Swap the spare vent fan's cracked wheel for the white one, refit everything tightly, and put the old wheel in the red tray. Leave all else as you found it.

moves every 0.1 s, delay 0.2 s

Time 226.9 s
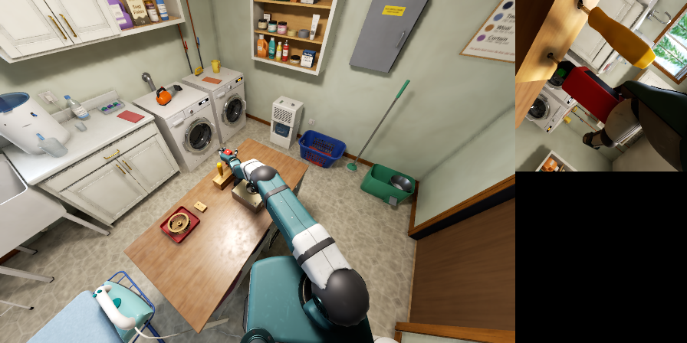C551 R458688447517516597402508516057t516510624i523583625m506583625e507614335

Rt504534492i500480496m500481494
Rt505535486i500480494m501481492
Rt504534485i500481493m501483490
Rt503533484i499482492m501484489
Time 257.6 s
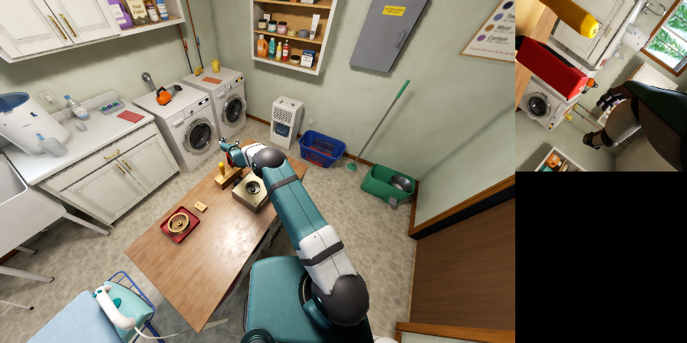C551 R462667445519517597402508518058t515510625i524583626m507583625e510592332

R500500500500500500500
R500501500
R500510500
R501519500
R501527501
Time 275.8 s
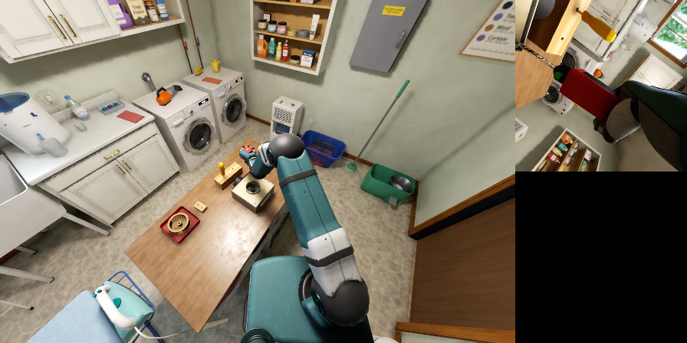C551 R491669432529518594404508528000t514540618i522571627m504538601e520578331

R502499500502500499500
R501497500501500499500
R501495500
R502491501501500500500
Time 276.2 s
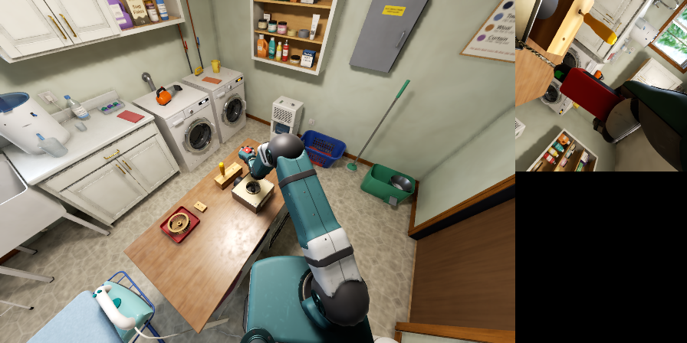C551 R490668431528516595404510527000t515540618i522571627m504538601e519578331

R502485501
R502480500
R502489498
hold
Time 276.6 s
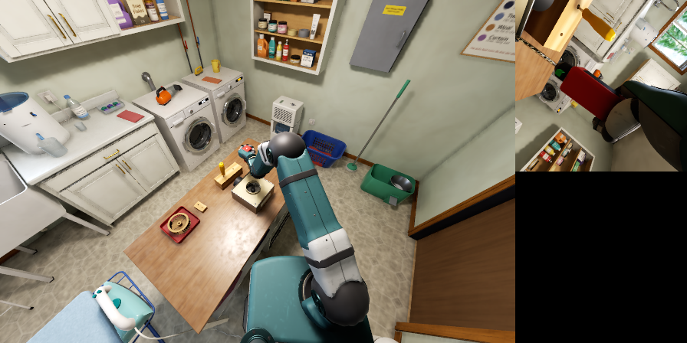C551 R490663431528514595404510527000t516540618i522571627m504538601e520575329

hold
hold
hold
R501499499
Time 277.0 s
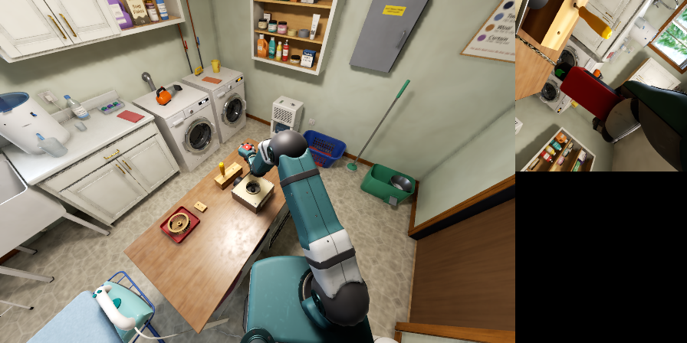C551 R490663431528514595404510527000t516540618i522571627m504538601e520574329

hold
R501499499
hold
hold
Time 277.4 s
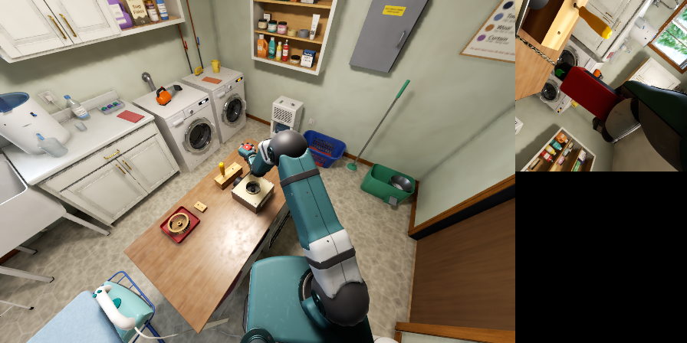C551 R491662431528514595404510527000t516540618i522571627m504538601e520574329

hold
hold
R489502505499499501500
R478504512499498502500
R467507518499497502500
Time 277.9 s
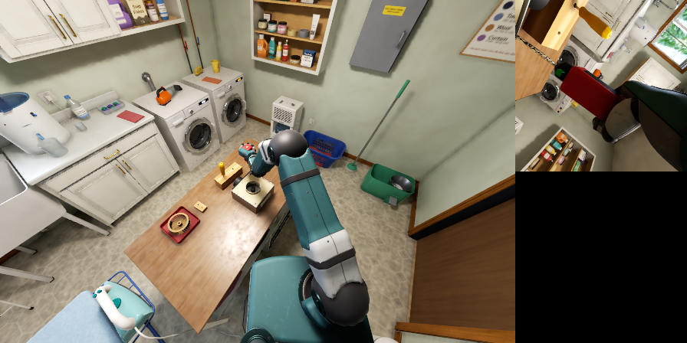C551 R491662431528514595404510527000t516540618i522571627m504538601e520574329

R458508521498496502500
R456508522498496503500
R458507520499496503500
R466506516499497502500
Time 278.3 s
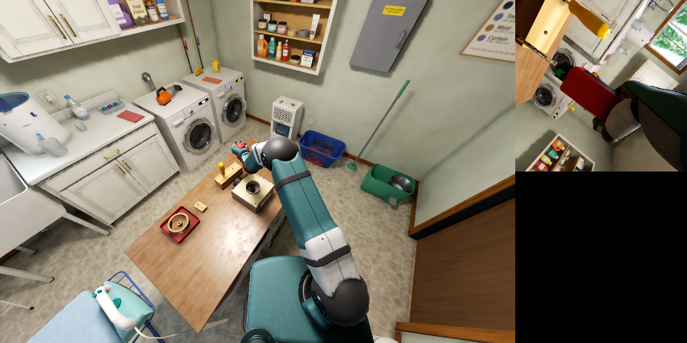C551 R475666440523517596403508522000t516540618i522571627m504538601e514586332

R475504510499498501500
R485501504499499501500
hold
hold
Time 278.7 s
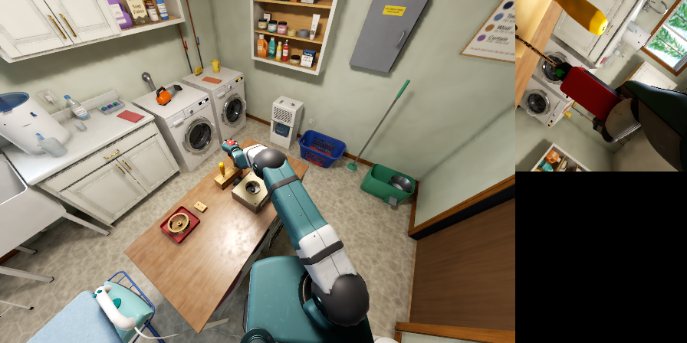C551 R463669447519518596402505519000t516540618i522571627m504538601e510595333

hold
hold
hold
R499499499
hold
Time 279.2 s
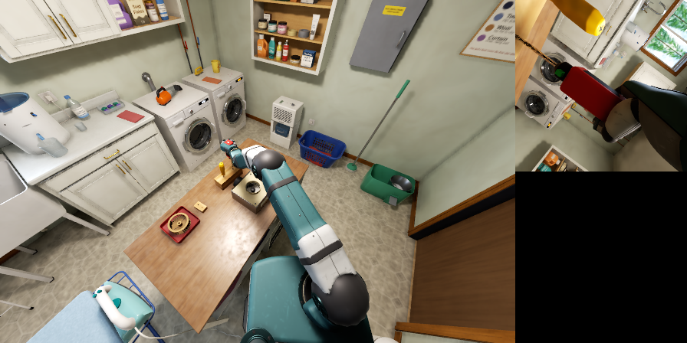C551 R462669447519518596402505518000t516540618i522571627m504538601e510595333

R499499500
hold
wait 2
R501504499499500500500
R501510499
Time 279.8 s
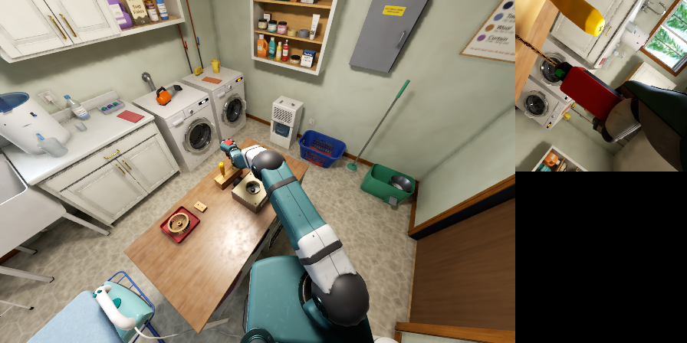C551 R461669447519518596402505518000t516540618i522571627m504538601e510595333

R501511500
R500509500
R500508499
R500507499
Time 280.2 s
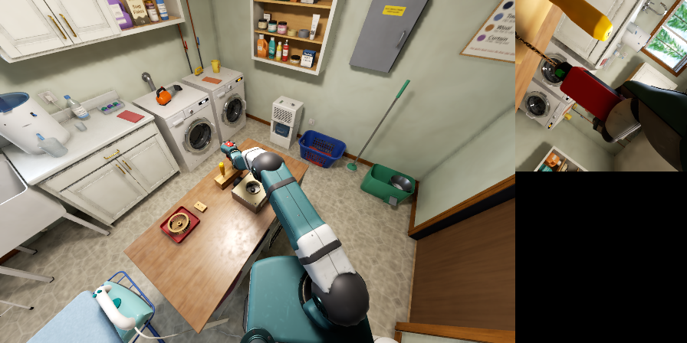C551 R462674447519519596402505518000t516540618i522571627m504538601e509598334

R500505499
hold
hold
hold
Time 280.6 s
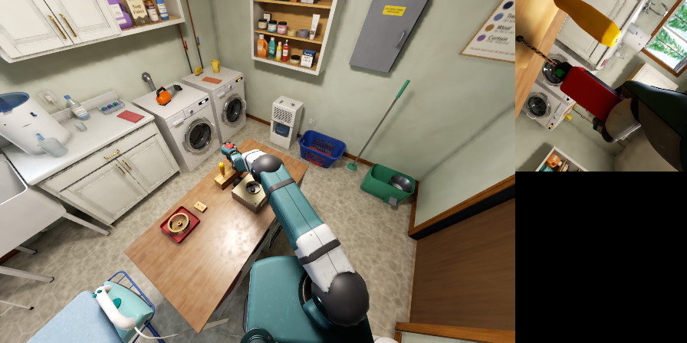C551 R462676447519519596402505518000t516540618i522571627m504538601e509600334

R500509499
R500519500
R500523500
R500522499
R500518499
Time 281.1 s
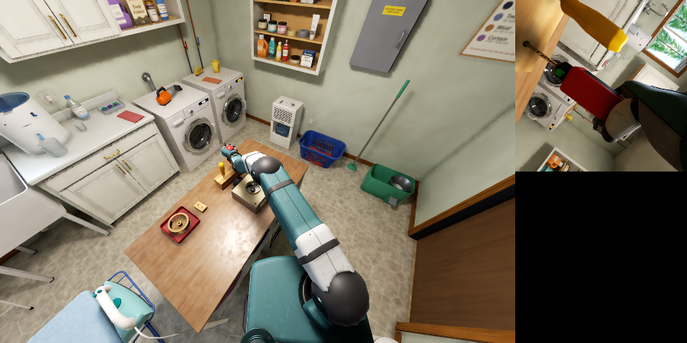C551 R462681447519519596402505518000t516540618i522571627m504538601e509606335

R500513499
R500506499
hold
hold
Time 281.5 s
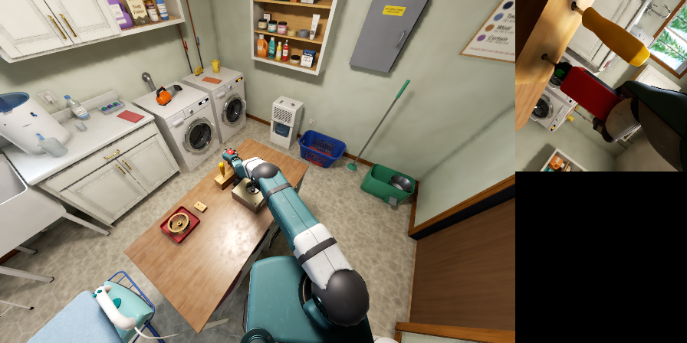C551 R462689447519519596402505518000t516540618i522571627m504538601e509612335

R500500500500500500500t502515494i500494500m500499499
R500498500t501500500i500499500m500499500
R500489499t500498500i500502500m500502501
R500476500t500498500i499504499m500504501
R500466500t499490502i499509498m501516510
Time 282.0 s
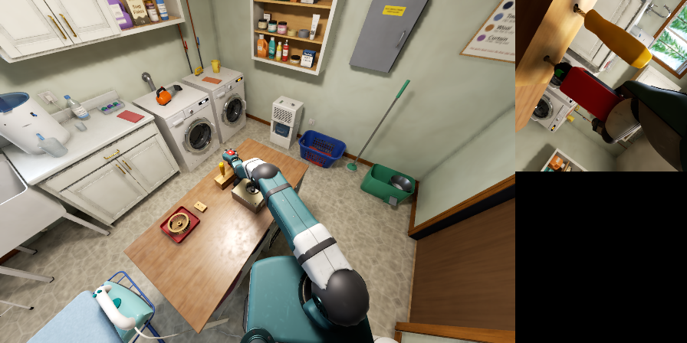C551 R462687447519519596402505518005t517535619i523573627m505538602e509610335

R501461498t498476505i500514498m501535519
R503458493497501502500t498472505i501513498m501539519
R507460486494502505500t499483503i502504500m501527512
R513467475489503508500t500495501i501498500
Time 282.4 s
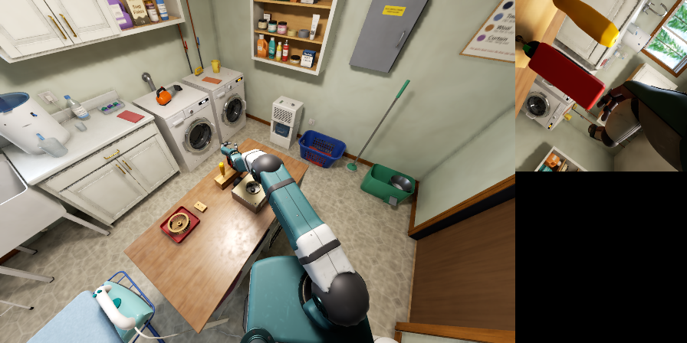C551 R462671445519520596402504518048t515515623i522587625m506570620e510595333

R518475464485504510500i501496501m500504502
R520478460483505512500i500497500m500502501
R520480460482507512500
R519481462483507512500
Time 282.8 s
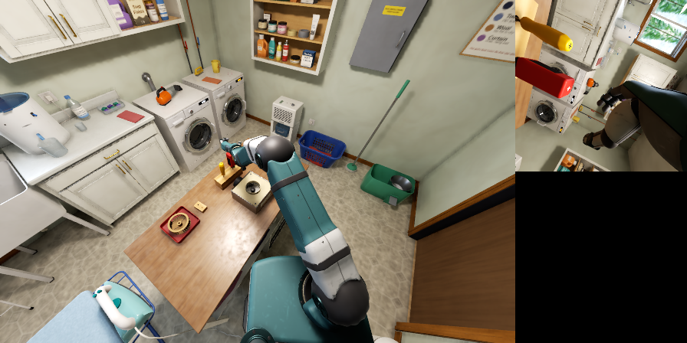C551 R467660433519538591403496523058t515510624i524585626m506582625e513577327

R518483465485507510500
R515487473488506508500
R511491481491505506500
R506496491
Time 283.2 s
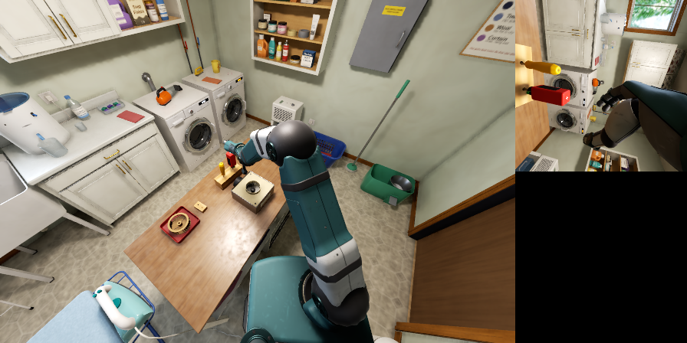C551 R475652416519562576407486535058t515510624i524583625m506583625e520556314

R503499498498501500500
Rm500501500
hold
hold
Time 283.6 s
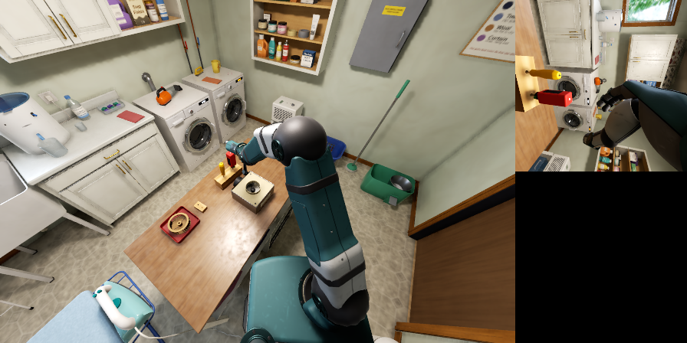C551 R477651413519566573409485538058t515510624i524583625m506583625e521553312

hold
R500501500
hold
hold
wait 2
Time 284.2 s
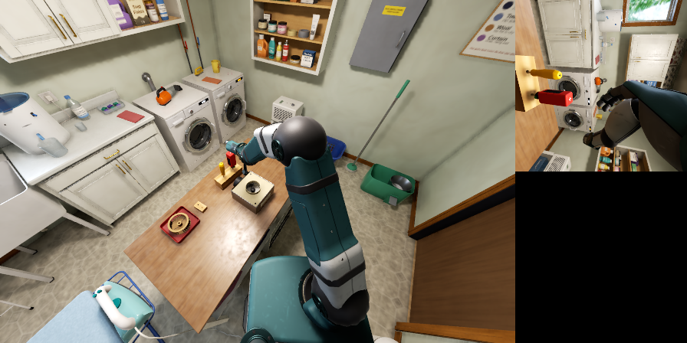C551 R477651413520566573408486538058t515510624i524583625m506583625e521554312

hold
hold
hold
hold
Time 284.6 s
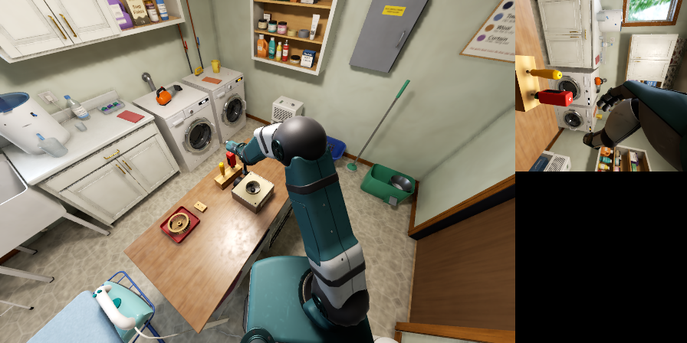C551 R477651413520566573408486538058t515510624i524583625m506583625e521554312

hold
hold
hold
hold
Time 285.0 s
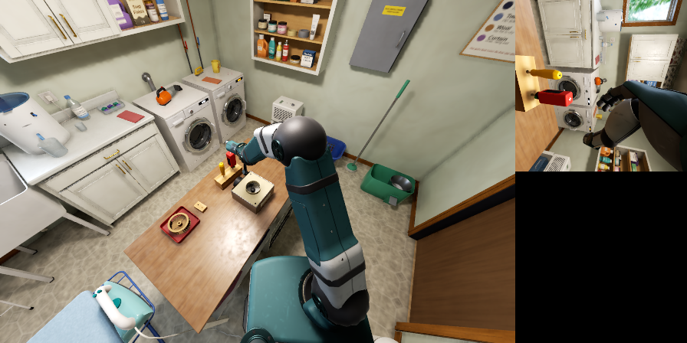C551 R477651413520566573408486538058t515510624i524583625m506583625e521554312

done
